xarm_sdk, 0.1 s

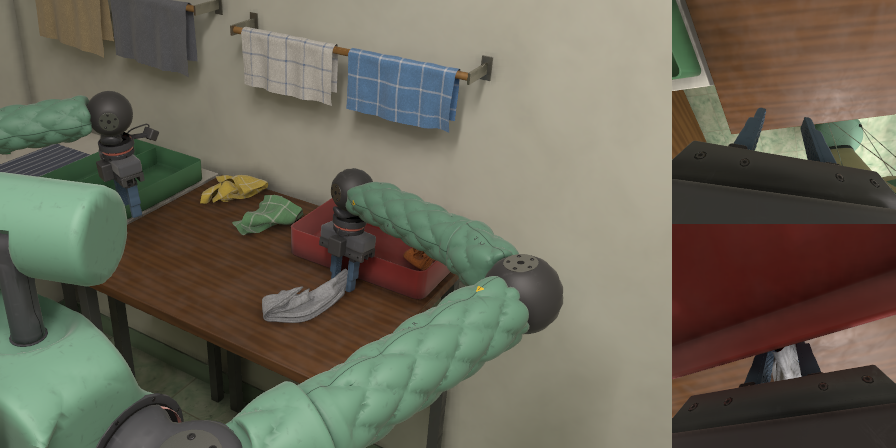R 790 28 13, -12 1 -99, -9 -100 0, 30. L 598 439 151, 8 -3 -100, -34 -94 0, 50. Camera -357 -710 903, 73 48 -48, 56 -83 2
right.set_servo_cartesian([790.2, 27.7, 13.1, -180.0, 6.7, -5.1])
right.set_gripper_position(233)
left.set_servo_cartesian([597.6, 439.3, 151.4, -179.9, -4.8, -19.7])
left.set_gripper_position(390)

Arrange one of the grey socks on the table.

right.set_servo_cartesian([790.1, 27.6, 11.6, -180.1, 6.7, -5.1])
right.set_gripper_position(179)
